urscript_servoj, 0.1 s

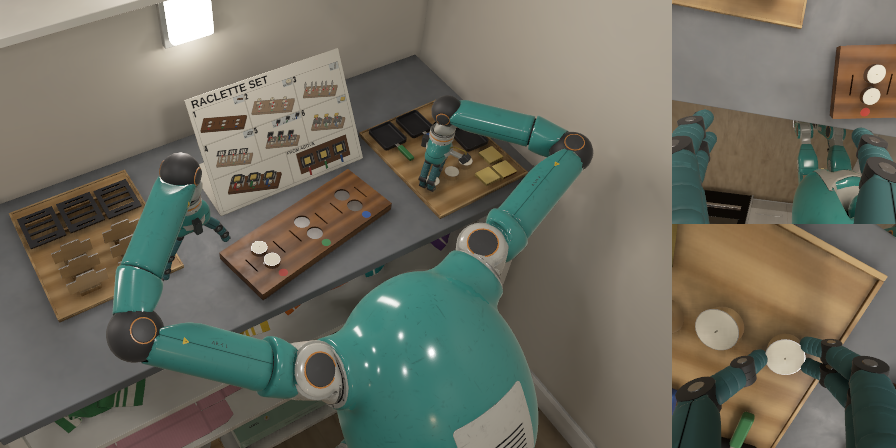R joints 124 113 -91 117 104 -87 -82, 412 -424 30, 1 -1 -100, -37 93 -1, 30, tips 0 -24 145, 12 23 146, -12 23 146. L joints 156 86 -93 104 -57 105 -37, 438 256 215, 0 0 -100, 0 -100 0, 126, tips 0 75 145, 12 -74 147, -12 -74 147. Torso joints 348. Base. Camera -447 658 1431, 48 -43 -76, -62 -78 4
servoj([2.1650, 1.9780, -1.5876, 2.0396, 1.8190, -1.5144, -1.4379]) # right
rq_move(195) # right
set_thumb([0.000, -0.024, 0.145]) # right
set_index([0.012, 0.023, 0.146]) # right
set_middle([-0.012, 0.023, 0.146]) # right
servoj([2.7278, 1.4936, -1.6252, 1.8210, -0.9921, 1.8357, -0.6408]) # left
rq_move(0) # left
set_thumb([0.000, 0.075, 0.145]) # left
set_index([0.012, -0.074, 0.147]) # left
set_middle([-0.012, -0.074, 0.147]) # left
set_torso([0.348])
set_base([0.000, 0.000, 0.0000])

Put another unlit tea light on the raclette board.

servoj([2.1677, 1.9789, -1.5831, 2.0418, 1.8217, -1.5202, -1.4350]) # right
rq_move(224) # right
set_thumb([0.000, -0.011, 0.140]) # right
set_index([0.012, 0.013, 0.143]) # right
set_middle([-0.012, 0.012, 0.144]) # right
